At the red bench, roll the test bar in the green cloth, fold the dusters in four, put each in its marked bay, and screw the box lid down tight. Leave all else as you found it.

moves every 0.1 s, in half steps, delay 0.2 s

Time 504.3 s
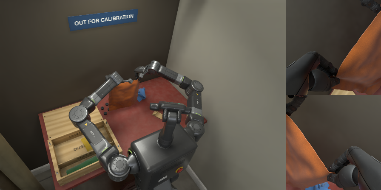C544 R511723521495599515426486566000t514538626i524549625m506550627r490543556l478541551e604700477 L464724495479597511516514402000t517459625i525449626m505453626r490457556l478458551e436694400

R508514484e516502497 L508514484
R509512481 L509512481e494500496
R510512476 L510512476
R511506474 L511504474
R514516470 L514518470
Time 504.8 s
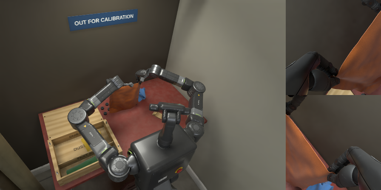C544 R513728518496599516426486566000t514538626i524549625m506550627r490543556l478541551e607702476 L466728491479597511516514402000t517459625i525449626m505453626r490457556l478458551e434697399

R514510472 L514512470
R514510470 L515512470
R515512468 L515512470
R517514467 L515514470
R517516467 L515516468
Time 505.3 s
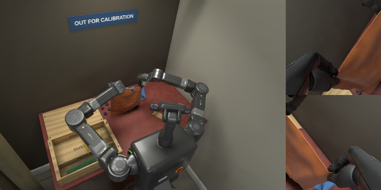C544 R516731511495599516426486566000t514538626i524549625m506550627r490543556l478541551e613703475 L470732485479597511516514402000t517459625i525449626m505453626r490457556l478458551e432697396

R515520470 L515520468497500499500
R514522472 L515524470
R514526472 L514526472
R514528470 L514526472e492506492
R514528470 L514528470
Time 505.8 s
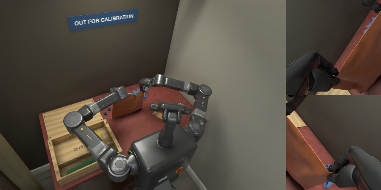C544 R521737504495599516426486566000t514538626i524549625m506550627r490543556l478541551e618705473 L474737477479597510516513402000t517459625i525449626m505453626r490457556l478458551e430700394

R514528470 L514528470
R514530470 L514532470500500500500
R514530470 L514530472
R514530470 L515530470
R514528470 L515530470
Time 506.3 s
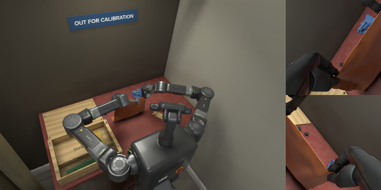C544 R524745497495599516426486566000t514538626i524549625m506550627r490543556l478541551e623708471 L478745470479597510516514402000t517459625i525449626m505453626r490457556l478458551e429703393

R515528470 L515530470
R515528470 L514528470
R515530470 L514528470
R514528470 L514528470
R514528472 L514528470e500514500
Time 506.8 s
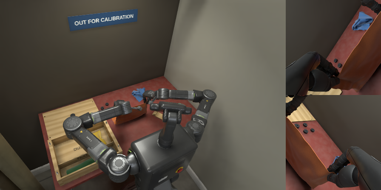C544 R528753490495599516426486566000t514538626i524549625m506550627r490543556l478541551e628711468 L482753463479597510516514402000t517459625i525449626m505453626r490457556l478458551e428708393

R513526473 L514526472e501510502
R513526473 L514526472e501512502
R513524475 L513524475
R513524475 L511524476
R511522474 L511524476
